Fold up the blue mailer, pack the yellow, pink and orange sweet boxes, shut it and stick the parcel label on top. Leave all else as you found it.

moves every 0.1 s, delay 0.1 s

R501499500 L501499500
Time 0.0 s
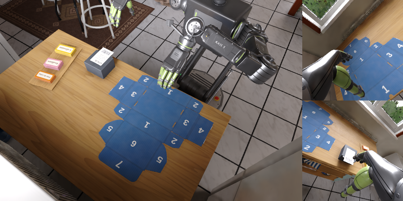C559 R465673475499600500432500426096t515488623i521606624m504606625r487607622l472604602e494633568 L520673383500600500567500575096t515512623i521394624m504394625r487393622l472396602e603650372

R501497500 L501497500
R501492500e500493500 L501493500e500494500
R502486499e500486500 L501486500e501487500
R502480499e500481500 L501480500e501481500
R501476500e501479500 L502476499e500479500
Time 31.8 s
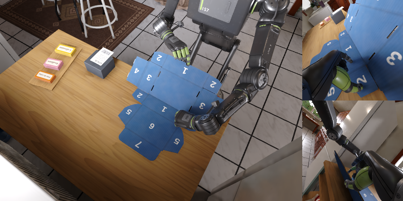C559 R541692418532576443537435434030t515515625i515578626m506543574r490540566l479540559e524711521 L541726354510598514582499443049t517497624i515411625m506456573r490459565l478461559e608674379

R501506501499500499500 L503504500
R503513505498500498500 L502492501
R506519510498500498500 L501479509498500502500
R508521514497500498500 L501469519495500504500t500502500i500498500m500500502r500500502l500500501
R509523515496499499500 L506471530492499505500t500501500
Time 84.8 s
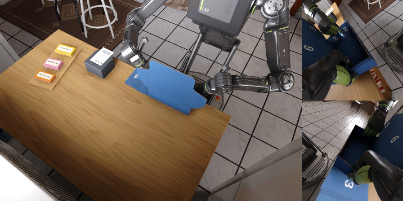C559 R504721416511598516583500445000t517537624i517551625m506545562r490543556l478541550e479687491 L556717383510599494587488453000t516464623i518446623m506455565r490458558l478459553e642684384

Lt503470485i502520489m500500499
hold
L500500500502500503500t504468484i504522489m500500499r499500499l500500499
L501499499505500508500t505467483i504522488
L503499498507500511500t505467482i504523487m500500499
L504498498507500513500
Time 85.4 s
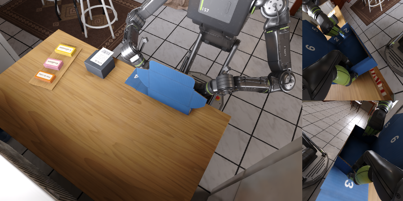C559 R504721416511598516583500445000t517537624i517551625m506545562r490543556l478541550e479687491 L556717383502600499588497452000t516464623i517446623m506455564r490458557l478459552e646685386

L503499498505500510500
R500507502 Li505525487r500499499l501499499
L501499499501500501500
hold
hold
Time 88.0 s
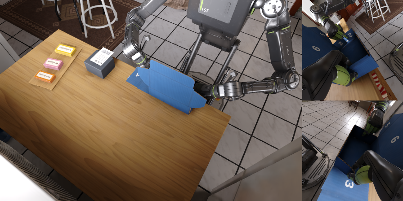C559 R506720418512598518581501442000t516537625i517551626m506545562r490543556l478542551e479688494 L558717384492600505586510449000t516463623i516445624m506454563r490457556l478458551e650686388

R501497500t500499500i500501500
Rt500497500i500503500
R500497501t500495500i499504500
R500494501t499484499i498519499m500499505r500499502l500498504
R501490500t499480500i499524500m500499504r500498506
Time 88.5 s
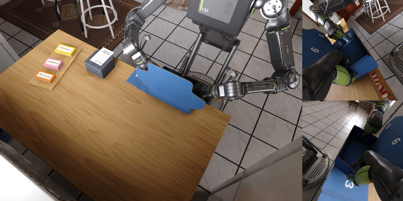C559 R506719418512598518581501442002t516533625i516555626m507545563r490543556l478541551e479688494 L558717383492600505586510449000t516463623i516445624m506454563r490457556l478458551e650686388

R506491499498500501500t499486500m500500505r500500505l501498506
R512493497497499502500m500500506r500500502
R516496496496499503500i500502500m500500506r500500502l501500504
R516497496495499504500m500499505r500500502l500500502
R510495499494500503500r500500502
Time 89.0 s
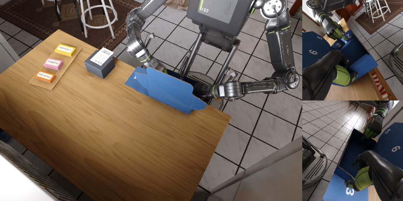C559 R511716416508599513582501442030t515516624i515578626m507544572r490541562l479539559e479688492 L558717383492600505586510449000t517462623i516445624m506454562r490457556l478458551e650686388

R502490504493500501500r500500502
R494479509491502499500
R488468513490505497500
R485464517488507494500r500499501
R484468520487508491500
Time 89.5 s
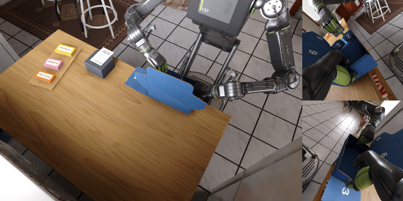C559 R509705419509600497579491439030t515516624i515578626m507543574r490541565l478539559e477687500 L558717383492600505586510449000t517462623i516445624m506454562r490457556l478458551e650686388

R482476522488509489500r500499501
R482484523489508489500
R485490520491507490500
R489493516493506492500
R494496509496503495500
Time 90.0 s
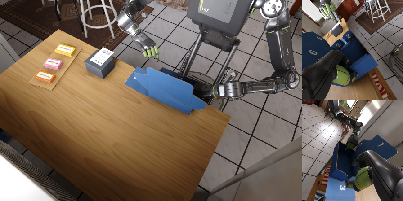C559 R501695429525593474565464433030t515516624i515578626m507543574r490540566l478539559e478684523 L558717384492600505586510449000t517462623i516445624m506454562r490457556l478458551e650686388

hold
hold
R501499500500500500500
hold
L501500501t503473487i504522489
L501503501t503476489i504519491
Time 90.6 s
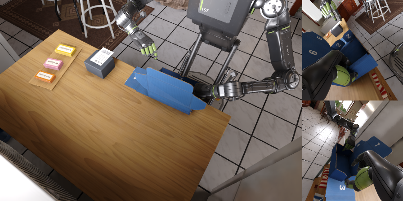C559 R500694430527592471563461433030t515516624i515578626m507543574r490540566l478539559e479684528 L558717383492600505586510449000t517462623i516445624m506454562r490457556l478458551e650686388

L501506500t502478490i503516492
L501508500t502479491i503514493
L501511500t502480492i503513494
L501514500t502481492i502512495m500501501
L501516500t501483494i502514494
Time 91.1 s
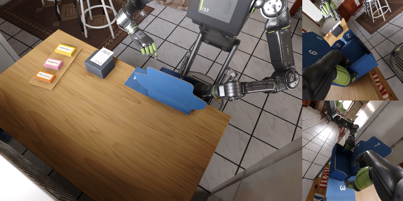C559 R500694431527592471563461433030t515516624i515578626m507543574r490540566l478539559e479684527 L557718384490599504586510449000t517463623i518445623m506454561r490457556l478458551e650686388

L501517500
L502518500t500483494i501513495
L502519500t500483494i501512495
hold
L503519499
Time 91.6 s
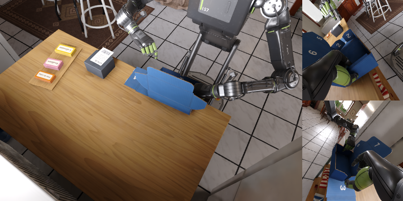C559 R500694431527592471563460433030t515516624i515578626m507543574r490540566l478539559e479684527 L557718384490599503585510449000t517465623i517446623m506454560r490457556l478458551e650686388

hold
hold
hold
L503519500t500485495i501508496
Lt500487496i500506497
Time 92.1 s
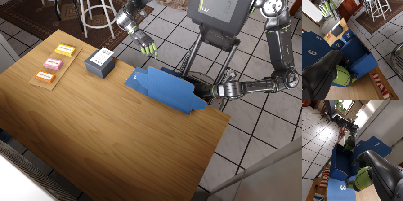C559 R500694431527592471563460433030t515516624i515578626m507543574r490540566l478539559e479684527 L557718384490599503585510449000t517465624i518446623m506454560r490457556l478458551e650686388

L503520500t500489496i500505498
Lt499489497i500504499
Lt499490497i500503499
hold
Li500502499
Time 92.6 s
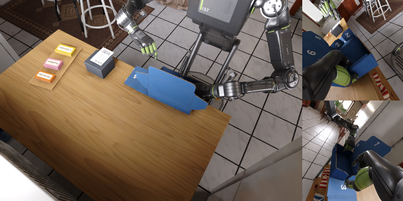C559 R500694431527592471563460433030t515516624i515578626m507543574r490540566l478539559e479684527 L557719384490599503585510449001t517467624i517447623m506455559r490457556l478458551e650686388

L503519499t499490498
hold
hold
L503519500t500491497i500501500
Lt500492498i500500501
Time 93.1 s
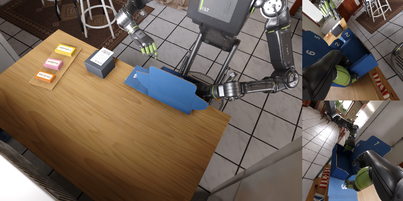C559 R500694431527592471563460433030t515516624i515578626m507543574r490540566l478539559e479684527 L557719384490599503585510449002t516467624i517447623m506455558r490457556l478458551e650686389

L503520500i500499501
Lt499493498i500499500m500500505l500500501
Lr500501501
L503519500t499493498i499499500m500500506l500501501
Ll501501501
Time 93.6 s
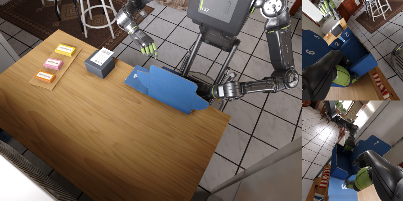C559 R500694431527592471563460433030t515516624i515578626m507543574r490540566l478539559e479684527 L557719384490599503585510449003t516468624i517445623m507455558r490458557l478458552e650687389

L500501498500500500500m500501507r500500501
Li500499500
Li500501500
Lt500495499i500501500l500500501
hold
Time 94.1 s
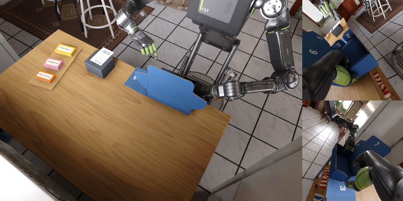C559 R500694431527592471563461433030t515516624i515578626m507543574r490540566l478539559e479684527 L557718383489599502585510449002t516466624i516444624m507456563r490458558l478459552e650686388

L501505500
L503514501502500499500
L505522502m500500503
L505523502
Lr500500501
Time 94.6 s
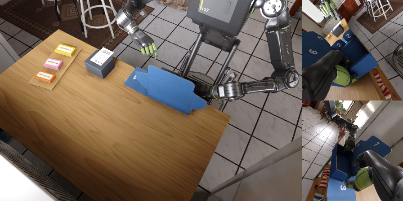C559 R500694431527592471563460433030t515516624i515578626m507543574r490540566l478539559e479684527 L556719383488599502585512449003t516467624i516444624m507455560r490458558l478459553e651687389

L506522502
L500501498500500500500
hold
Li500501500
hold
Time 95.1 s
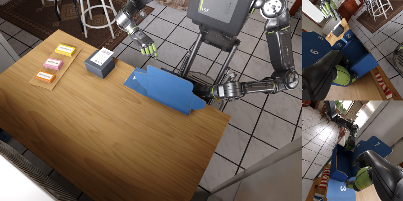C559 R500694430527592471563461433030t515516624i515578626m507543574r490540566l478539559e479684527 L556718382487599501585511449001t516466624i516443624m507455564r490458559l478459553e651687389

L502503501i500503499
L503506501501500499500
L506516503502500498500
L508522505502500497500
L508522505t500495499i500501500
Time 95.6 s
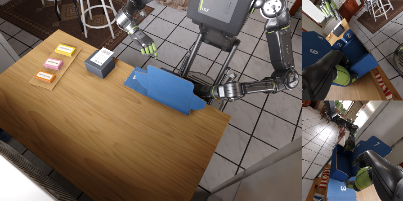C559 R500694431527592471563460433030t515516624i515578626m507543574r490540566l478539559e479684527 L556719383487599502586512450002t515466624i516445624m507454561r490458559l478459553e651687389

L508522505
L507522505502501497500
hold
hold
hold
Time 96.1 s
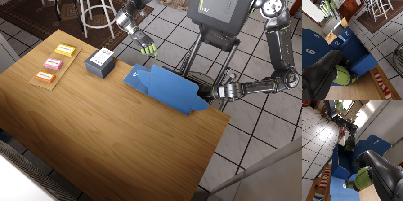C559 R500694431527592471563460433030t515516624i515578626m507543574r490540566l478539559e479684527 L557719382488599502586512450002t515467624i516445624m507455559r490458559l478459553e651687389

L506520506m500501507r500501500
Lt500495499m500501508
Ll501501501
Li500499500r500500501
hold
hold
Lm500501509
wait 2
L501500499500500500500
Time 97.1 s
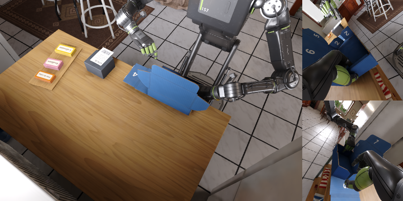C559 R500694431527592471563460433030t515516624i515578626m507543574r490540566l478539559e479684527 L557719382488599502586511450002t515467625i516444624m507456559r490458560l479460554e651687389

hold
Li500501500
Lt500497499i500502500
L501504501l500500501
L502510502i500503499
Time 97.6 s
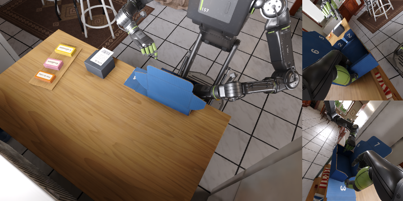C559 R500694431527592471563461433030t515516624i515578626m507543574r490540566l478539559e479684527 L556718382487599502586512450001t515465624i516443625m507456566r490458560l479460554e651686389

L504522503t500496499
L506527503i500502500
L507526503
L507526503
hold
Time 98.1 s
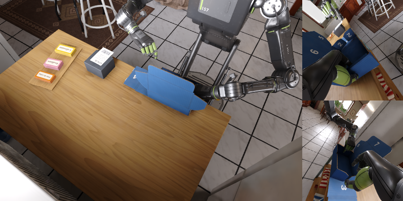C559 R500694431527592471563460433030t515516624i515578626m507543574r490540566l478539559e479684528 L556719382485599500586513450002t515467625i516445625m507455561r490458560l478460555e652687389

hold
L505513503t500491498i500503499r500500501
L502502503t501482494i502511495
L501500503t503472489i504521489m500501505r500500499l501499499
Lt504469486i505525487m500500502r500499497l501499498
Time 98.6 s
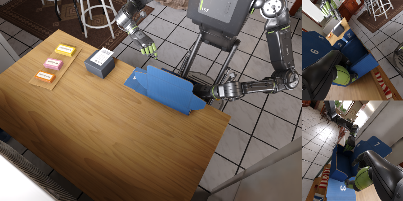C559 R500694430527592471563461433030t515516624i515578626m507543574r490540566l478539559e479684527 L556718382488599501586511450000t515465624i516446624m507456564r490458561l478460555e651686389

Lt504469486i505525487m499499500
Lr500499497l500500498
Ll500500498
Lm500501500l500499498
hold
hold
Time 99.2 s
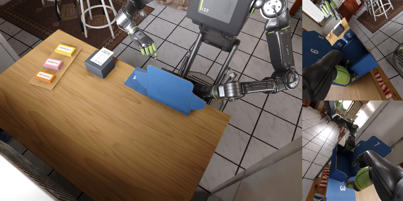C559 R500694430527592471563461433030t515516624i515578626m507543574r490540566l478539559e479684527 L556718382488599502586511450000t515464624i516446624m506454563r490457557l478459551e651686389

L501503501t504471487i505523488r500500499
L501506501t503473488i504521489
L501508501t503474489i504520490
L501511501i504519491
L501514501t503475490m500501500
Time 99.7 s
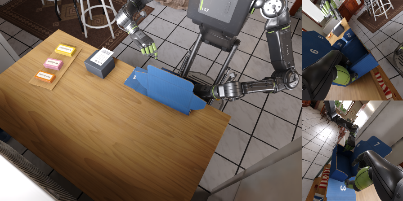C559 R500694431527592471563461433030t515516624i515578626m507543574r490540566l478539559e479684527 L556719382487599501586512450000t515465624i517446624m506454562r490457556l478458551e651687389

L501516501
L501517501t503475490
L502518501i504518492
L502519501
hold
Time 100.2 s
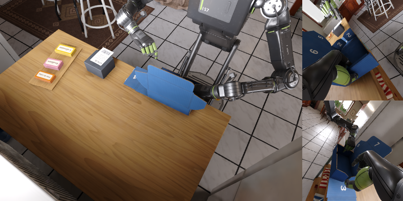C559 R500694431527592471563461433030t515516624i515578626m507543574r490540566l478539559e479684527 L556719382487599501586512450000t515465624i517447624m506454561r490457556l478458551e651687389

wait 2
Lt502478492i503514494
L502519501t502481493i502512495
Lt502482494i502510496
Lt501483495i501509496
L502519501t501483495i501508497
Lt501484495i501507497
L503520501
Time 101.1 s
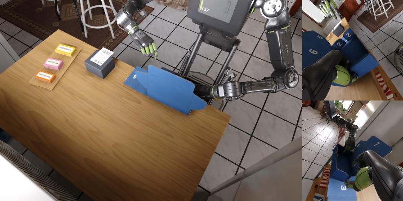C559 R500694431527592471563460433030t515516624i515578626m507543574r490540566l478539559e479684527 L556719383487599500586512450001t515468625i517448623m506454560r490457556l478458551e651687389

Li501506498
Lt501484495
hold
Lt501484496i501505498
L503519501
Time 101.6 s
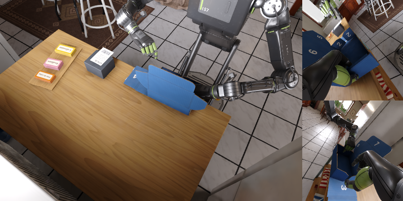C559 R500694431527592471563460433030t515516624i515578626m507543574r490540566l478539559e479684527 L556719383487599500586512450002t515468625i517448624m506455559r490457556l478458551e651687389

hold
Lt501486496i501503499
Lt501487496i500502499
Lt501488497
L503520501i500501500m500500504
Lt500488497m500501505r500500501l500500501
Lt500489497
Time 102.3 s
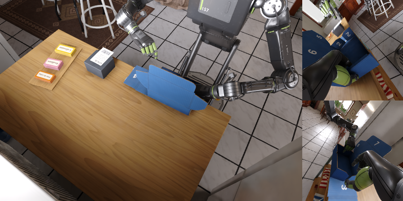C559 R500694431527592471563460433030t515516624i515578626m507543574r490540566l478539559e479684527 L556719383486599500586512450002t515469625i517448624m506455559r490457556l478458551e651687389

Li500500499m500501506l500501501
Lr500500501l501501501
hold
Lm500501507
Li500500501r500501501l500500501
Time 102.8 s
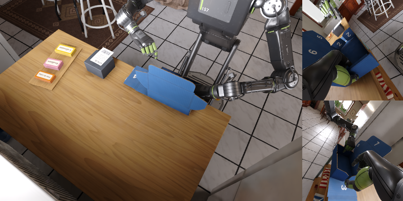C559 R500694431527592471563460433030t515516624i515578626m507543574r490540566l478539559e479684527 L555719383486599500586512450003t515469625i517447623m506455559r490457558l479459552e651687389

hold
Li500501500
hold
hold
R488505489501506500500 L502508500
R476510479501512500500 L501499500
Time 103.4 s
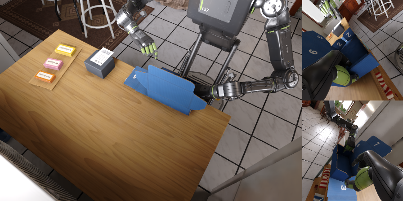C559 R500694431527592471562461432030t515516624i515578626m507543574r490540566l478539559e479684527 L556719383487599500586512450003t515469625i517447624m506455559r490458559l478459553e651687389

R469513474501516501500 L499497501
R466514472501518501500 Lt501492498
R466515472501519501500 Li501504499
R467516471501519501500 Lt501494499
R471517470501519501500
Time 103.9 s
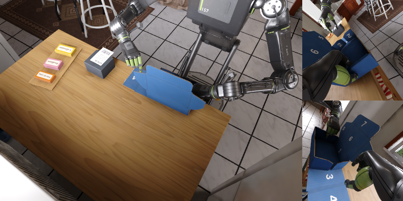C559 R481703416516593467538463415030t515516624i515578626m507543574r490540566l478539559e479687521 L555718383488599502586511450000t515466624i517444625m506456564r490458559l478459553e650687389

R476517469501519501500
R479518469501520501500
R481519470501519501500
R486521477500515501500
R492524485500510501500
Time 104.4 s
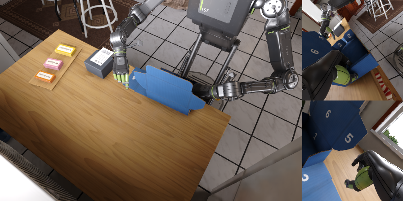C559 R468715399503594466506466406030t515516624i515578626m507543574r490540566l478539559e483693508 L555718383488599502586512450000t515466625i517444625m506456565r490458559l478459553e650687389

R497525493500505501500
R499522499
R500513501
hold
hold
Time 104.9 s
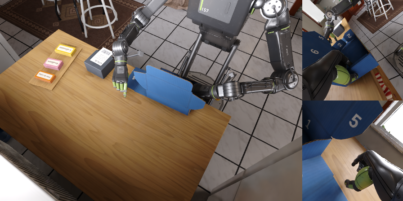C559 R467724397501594466503466406030t515516624i515578626m507543574r490540566l478539559e486696507 L555718383488599502586512450000t515466625i517444625m506456565r490458559l478459553e650687389

R501499501
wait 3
R501500501
R501501500
R501502500
R500501500
R500501501
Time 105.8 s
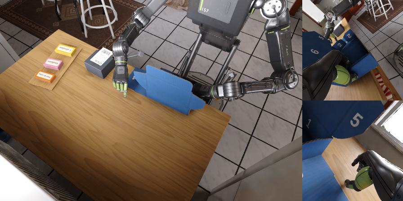C559 R467725397500594466503466406030t515516624i515578626m507543574r490540566l478539559e486696507 L555718383488599502586512450000t515466625i517444625m506456565r490458559l478459553e650687389

hold
R501500501
hold
hold
R502500505500501500500
R505500513500503500500t500499500
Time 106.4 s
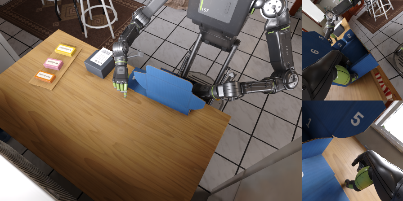C559 R467725397500594466503466406029t515516624i515578626m507543574r490540566l478539559e486696507 L555718383488599502586512450000t515466625i517444625m506456565r490458559l478459553e650687389

R507500520500505500500
R508500522500506500500
R508501522499505500500t500497500
R507501521499505500500
R506501516500504500500
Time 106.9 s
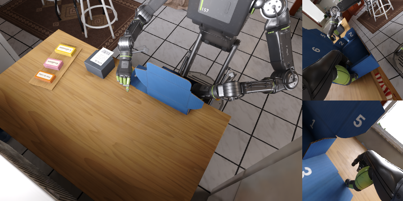C559 R470725407497594465494465407027t514518624i515578626m507543574r490540566l478539559e490697517 L555718383488599502586512450001t514466625i517445625m506456565r490458559l478459553e650687389

Rt501495501
R501500502
Rt502495501
Rt502495500
R501494501t502495500 L500499500t501497499i500502499
R501482500t501494500 L500495500t500499500i500499500m500500501
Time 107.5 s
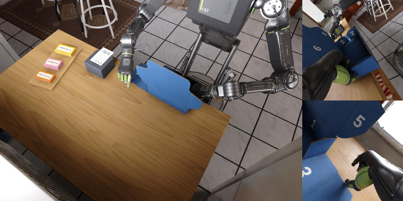C559 R471725410496594465492465407028t515517624i515578626m507543574r490540566l478539559e492698521 L555718383488599502586512450001t514466625i517445625m506456565r490458559l478459553e650687389

R502472504499498500500t500498500 L500494500t500502500i500498500m500499500
R507469511498493500500t499502500 Lt500504500i500496500m500500499
R512472519496488500500t499503500 L501497501t500510499i499489500m500500502r500500502l500500501
R515476526494485500500e490479530 Lt501518499i499480500m500500502r500500503l501502503
R517481529493483499500 L501492501t501514500m500502505r500500504
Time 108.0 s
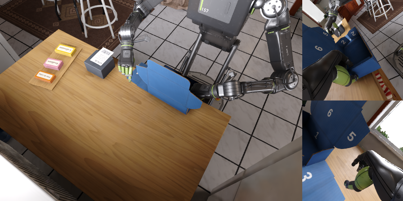C559 R474712414500593463500463407031t515514625i515578626m507543574r490540566l478539559e487692527 L555717383488599502586511450008t514471625i517439625m506456565r490458559l478459553e650686388

R518484531493483498500t500501500 L501479500i499490500m500500506l501501503
R517489533491484498500 L497469502t500502500m500500506l500500502
R515496535489485497500 L492466506498501498500r499500502l500500502
R513501537488485495500 L482474513496503497500l500500502
R512504538488486494500 L469490520494504495500
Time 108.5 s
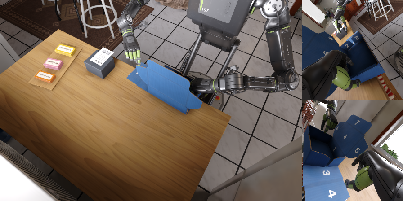C559 R483705431515586451526448418030t515515625i515578626m507543574r490540566l478539559e489684544 L554705384489599501586510449030t515484624i515422625m506456573r490458563l479461558e647683384

R511505536489488495500 L467508521494504495500r500501501l500500501
R510504530490490496500 L476521515495503496500
R508503520493492497500 L488530508r500501501
R505501509 L497534503499501500500
L501534500
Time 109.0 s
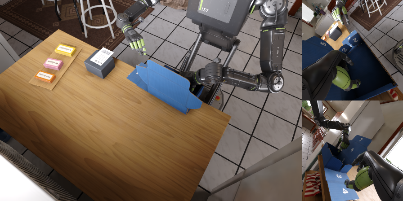C559 R489707448533573440536432436030t515516625i515578626m507543574r490540566l478539559e504690550 L540711392496600493583499444030t515484624i515422625m506456574r490459565l478461559e631685383

L501530499
L501521500
L501509500
hold
hold
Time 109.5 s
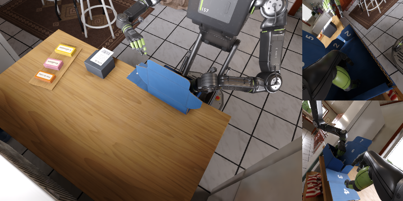C559 R489707448534573441536432436030t515516625i515578626m507543574r490540566l478539559e504690550 L540724392496600493582499443030t515484624i515422625m506456574r490460566l478461559e633689387

hold
hold
R502499499 L502499499
hold
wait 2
L501501500
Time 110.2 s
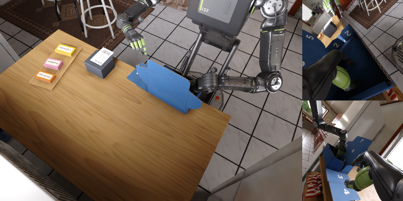C559 R490707448534573441536432436030t515516625i515578626m507543574r490540566l478539559e504690550 L541724391496600493582499443030t515484624i515422625m506456574r490460566l478461559e633689387

L501503500
L500505500
L500506500
L501507500
L502509500t500499500
